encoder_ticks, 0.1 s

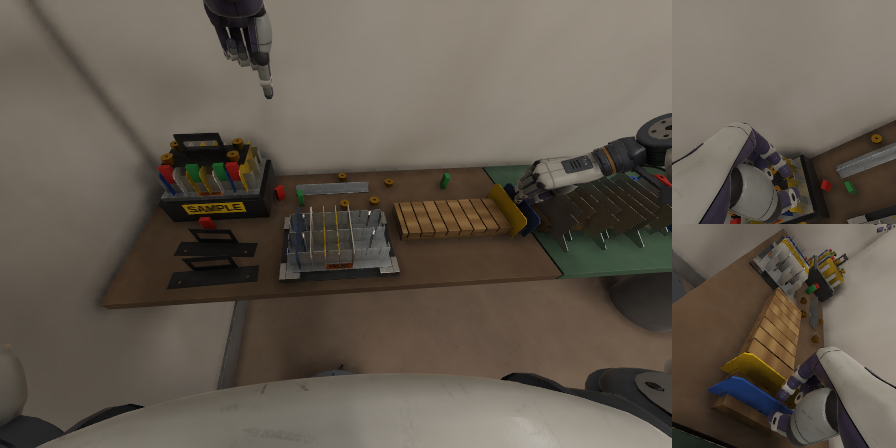R joints 44 79 -36 76 122 -85 -94, 489 -502 73, 22 5 -97, 11 99 8, 4, tips 15 33 125, 16 61 126, 6 43 74, -10 40 66, -22 39 59. L joints 125 29 -90 97 86 -94 76, 544 82 329, 0 0 -100, -99 -17 0, 4, tips 15 -33 125, 15 -61 125, 6 -44 74, -10 -40 66, -21 -39 60. Torso joints 622. Base. Head -4 52. Camera 126 -5 477, 62 -4 -78, -7 -100 0
2547,2944,1641,2913,3432,1076,978,4,15,33,125,16,61,126,6,43,74,-10,40,66,-22,39,59,3465,2373,1021,3149,3024,977,2915,4,15,-33,125,15,-61,125,6,-44,74,-10,-40,66,-21,-39,60,622,0,0,2048,2006,2634

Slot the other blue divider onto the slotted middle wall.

2547,2945,1640,2913,3432,1077,978,2,15,36,125,16,58,125,6,44,74,-10,40,66,-21,39,59,3465,2373,1021,3149,3024,977,2915,4,15,-33,125,15,-61,126,6,-43,74,-10,-40,66,-21,-39,60,622,0,0,2048,2006,2634
